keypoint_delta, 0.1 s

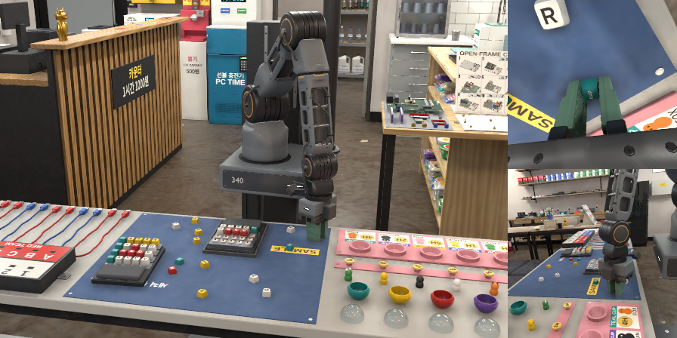R 167 639 1391, 0 100 0, 68 0 74, 17. Base. Camera 651, 0 31 95, 100 0 0

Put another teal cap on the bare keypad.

R500500500503500503497500497 B500500500
